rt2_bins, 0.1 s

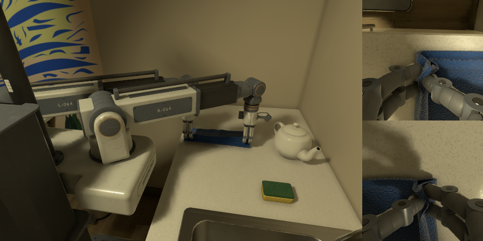R 371 -630 39, 0 0 -100, -100 3 0, 0, tips 0 -7 143, 12 9 146, -12 9 146. L 366 -374 42, 0 0 -100, 100 -2 0, 0, tips 0 8 146, 12 -8 147, -12 -8 147. Camera -500 -517 622, 85 17 -50, 19 -98 -2

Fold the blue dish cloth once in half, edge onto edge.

0 128 128 128 128 128 128 255 128 120 131 128 135 130 128 135 130 128 128 128 128 128 128 255 128 137 132 128 120 130 128 120 131
